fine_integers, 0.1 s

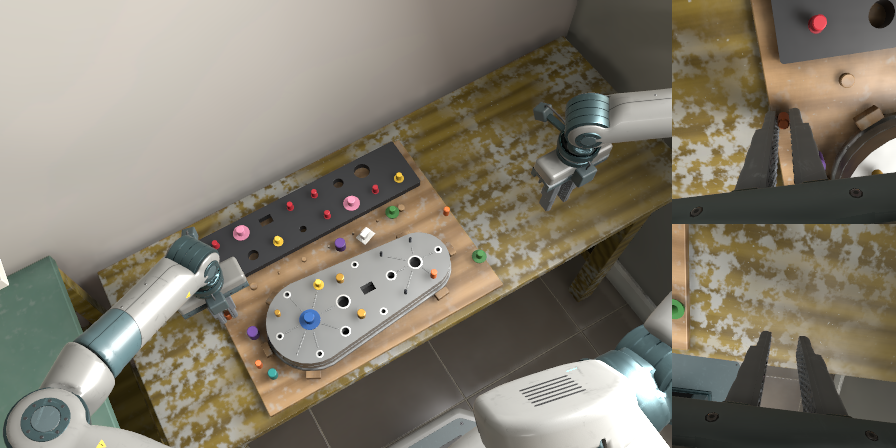R 439 -390 114, 0 0 -100, 0 -100 0, 28. L 586 264 34, 0 0 -100, 0 -100 0, 13. Base. Camera 52 203 1292, 42 -16 -89, -48 -87 -8
43927,-38959,11444,31412,-34,17,2842,58556,26358,3357,-31409,-5,9,1314,0,0,0

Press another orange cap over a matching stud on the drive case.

43939,-38963,11433,31413,-36,13,2842,58605,26331,3391,-31404,-1,26,0,-10,-6,-1
